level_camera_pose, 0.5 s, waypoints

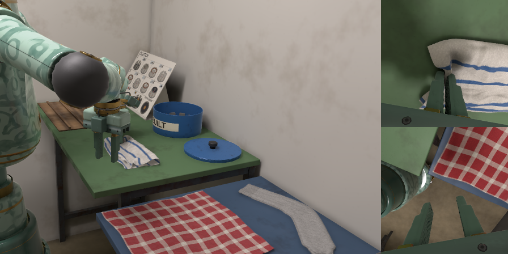R -191 400 907, 0 100 0, 93 0 -37, 36. L -234 519 1328, 8 99 -14, 49 -16 -86, 5. Base. Camera 537, 2 32 95, 100 -7 0
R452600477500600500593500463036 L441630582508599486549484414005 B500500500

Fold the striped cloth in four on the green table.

L446611575500600500550500413000
